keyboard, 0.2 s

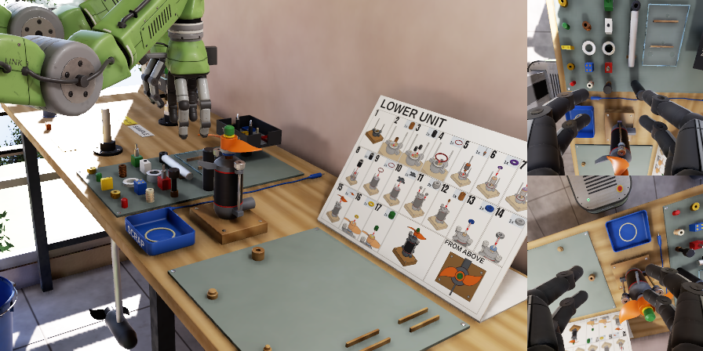R -125 308 994, 1 100 1, -31 0 95, 77, tips 19 -47 146, 18 46 147, -18 45 146, -18 -45 147. L -187 330 1247, 0 100 0, 84 0 55, 65, tips 19 41 146, 18 -41 147, -18 -41 147, -18 41 147. Base. Camera 555, 1 38 93, 100 -4 0

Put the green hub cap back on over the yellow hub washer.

R> a14 r1 s15 z2 L> x1
